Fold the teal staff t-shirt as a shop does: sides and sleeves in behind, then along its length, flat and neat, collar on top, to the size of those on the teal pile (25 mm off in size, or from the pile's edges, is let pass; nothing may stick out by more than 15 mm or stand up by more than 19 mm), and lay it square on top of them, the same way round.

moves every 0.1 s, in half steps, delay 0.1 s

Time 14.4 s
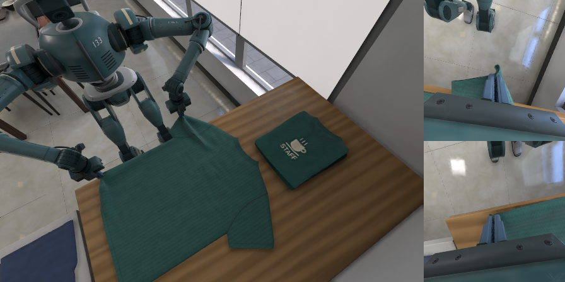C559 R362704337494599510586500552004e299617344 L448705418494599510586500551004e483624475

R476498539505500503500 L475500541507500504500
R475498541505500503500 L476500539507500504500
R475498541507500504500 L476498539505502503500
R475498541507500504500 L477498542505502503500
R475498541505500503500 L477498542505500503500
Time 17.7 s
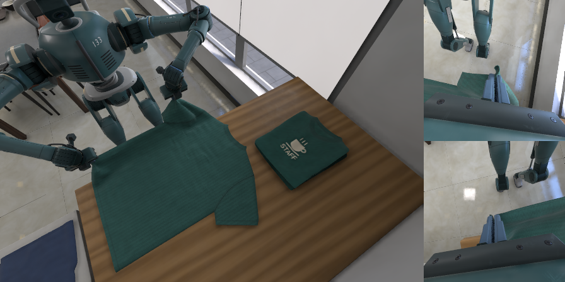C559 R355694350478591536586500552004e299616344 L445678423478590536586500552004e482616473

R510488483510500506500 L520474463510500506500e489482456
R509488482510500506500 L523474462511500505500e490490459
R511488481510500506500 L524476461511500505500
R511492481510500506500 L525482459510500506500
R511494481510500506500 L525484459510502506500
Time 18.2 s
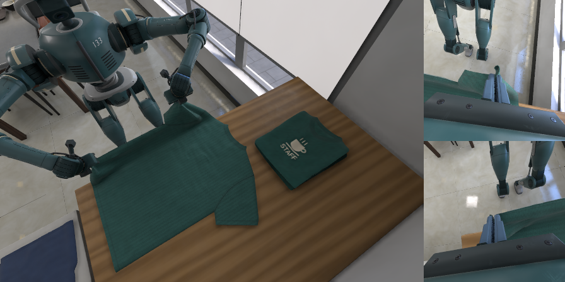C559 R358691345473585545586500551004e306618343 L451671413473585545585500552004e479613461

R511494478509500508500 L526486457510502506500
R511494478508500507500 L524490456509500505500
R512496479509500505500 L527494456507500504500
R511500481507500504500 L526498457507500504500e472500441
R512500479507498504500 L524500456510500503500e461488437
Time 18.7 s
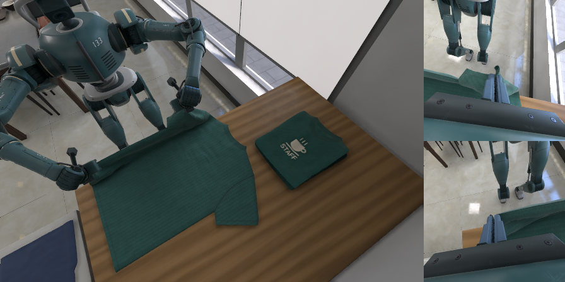C559 R361689340468579553586500551004e315621343 L458667401468579553586500552004e475615446

R511498481507498504500 L523500458508500502500e453478432
R507500488 L517500473e467484459
hold
hold
hold
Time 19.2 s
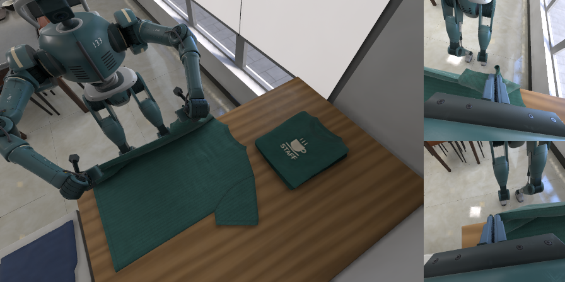C559 R363689336466576556585500552004e322624344 L463667393466575556586500552004e466612434

L500500500
hold
hold
hold
hold
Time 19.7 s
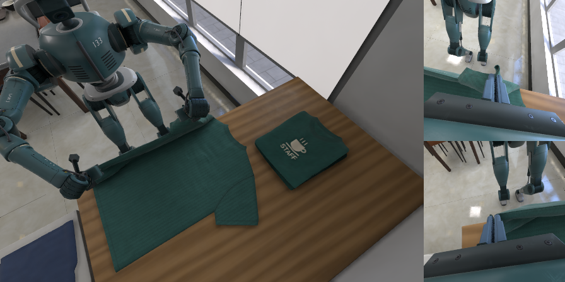C559 R363689336466576556585500552004e322624344 L463667393466575556586500552004e466612434

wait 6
R499500502 L499500502
R498500503 B501500500
R498500503 L498500503 B502500500
R497500505 L497500505 B504500500
R496500507 L496500507 B505500500
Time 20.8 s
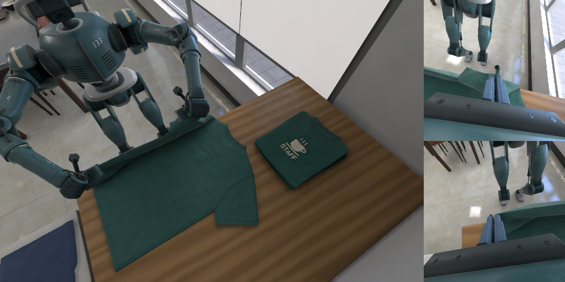C559 R363689336466576556585500552004e321624344 L463667393466575556586500552004e467612434

R495500509 L495500509 B505500500
R494500510 L494500510 B506500500
R493498512 L493498512 B507500500
R493500512 L492498514 B508500500
R491500515 L491500515 B509500500
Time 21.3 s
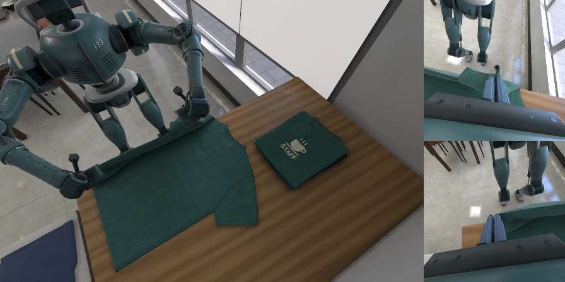C559 R363689336466576556585500552004e320623341 L463667393466575556586500552004e470610435

R490500517e487488499 L490500517 B510500500
R490500517 L490500517 B510500500
R489500519 L489500519 B511500500
R488500521 L488498521 B512500500
R488500521 L488498521 B513500500
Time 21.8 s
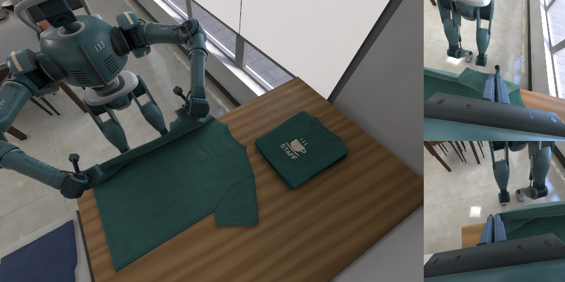C559 R363689336466576556585500552004e318621336 L463667393466575556586500552004e476609435

R487500522 L488500523 B513500500
R485500524 L487500525 B514500500
R486500527 L485500524e507490523 B515500500
R484500526 L485500524e505486522 B515500500
R484500526502502501500 L484500526 B515500500
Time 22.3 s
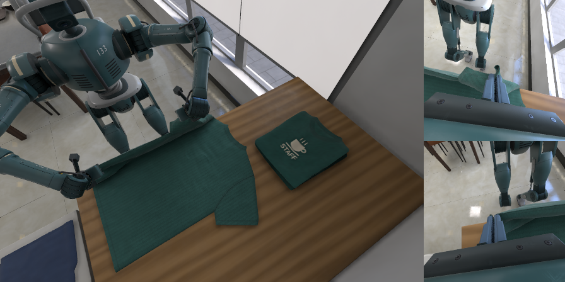C559 R363689336466576556585500552004e316620329 L463667393466575556586500552004e482607435

R483498527 L483498527 B516500500
R482498529 L484498530 B517500500
R483500527 L485500528 B517500499
R484500530 L483500527 B517499499
R481500531e477494503 L482498529 B517499500
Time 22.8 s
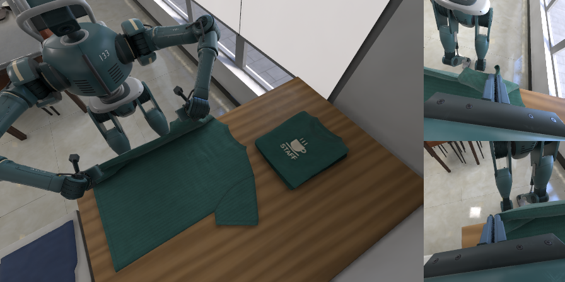C559 R363689336466575556586500551004e314619322 L463667393466575556586500552004e489605434

R482500529e479490504 L482500529 B517500500
R482500529e479492504 L483500532 B517500500
R484498530 L484500530 B517500500
R482500529 L482498529 B518500500
R482500529501500498500 L482500529 B518500500
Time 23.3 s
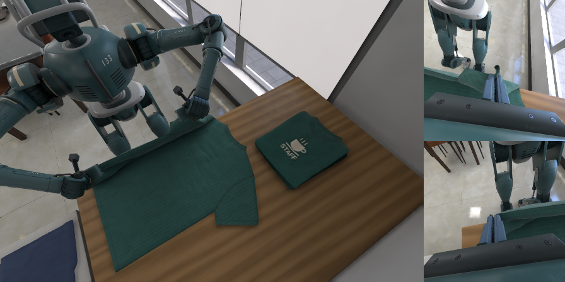C559 R363689336466575556586500551004e313617315 L463667393466575556586500552004e495605433

R482500529 L482500529 B517500500
R483498527 L482500529e503494523 B517500500
R482498529 L482500529 B517500500
R483500527 L485500528 B516500500
R484500526 L486500527 B516500500
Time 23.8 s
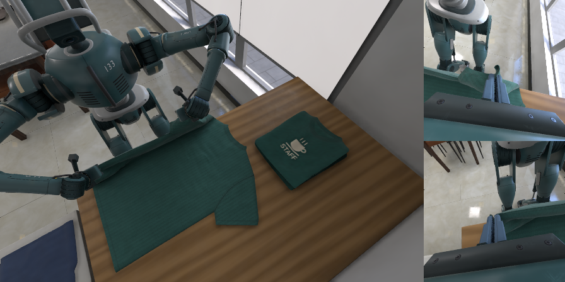C559 R363689336467575556586500551004e312617308 L463667393466575556586500552004e501604431

R483500527 L484498526 B515500500
R484500526e488494504 L486500524 B515500500
R487500525 L484500526 B514500500
R488498523 L487500525 B514500500
R487500522 L488500521 B513500500
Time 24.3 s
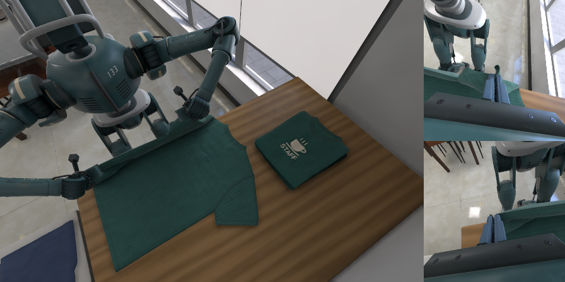C559 R363689336467575556586500551004e313617302 L463667393466575556586500552004e507606430

R487500522 L488500521e501496514 B513499500
R488500521 L488500521 B512499500
R489500519 L489498519 B511500500
R490500517 L491500518 B510500500
R491500515 L492500516 B509500500
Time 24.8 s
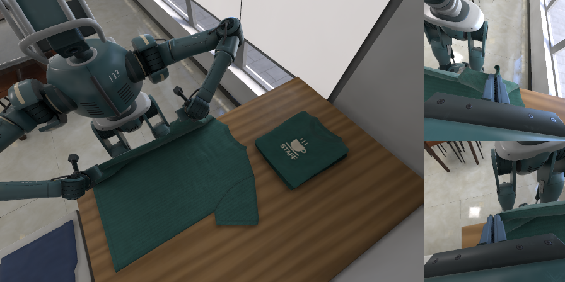C559 R363689336467576556586500551004e313617297 L463667392466575556586500552004e510606428

R492500514 L492500514 B508500500
R492500514 L492500514 B508500499
R493500512 L493500512 B507500499
R494500510 L495500509 B506500500
R496500507 L495498509 B505500501
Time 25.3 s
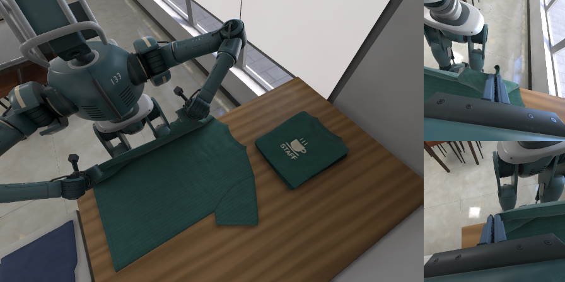C559 R363689336467575557586500551004e313618294 L463667392466575557586500551004e513607427

R497498505 L496500507 B504500500
R497500505 L497500505 B503500500
R498500503
hold
hold
hold
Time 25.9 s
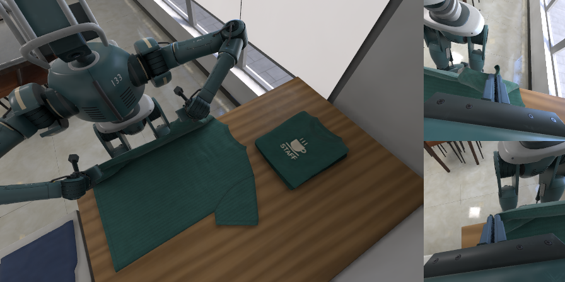C559 R363689336467575556586500551004e313618293 L463667393466575556586500552004e514607427

hold
R500500500
R502502497502500501500 L504502493502500501500
R505504491503500502500 L511508481503500502500
R508504486505500503500 L519514469505500503500
R509506485505500503500 L521514466505502503500
R508506484507500504500 L521514466505502503500
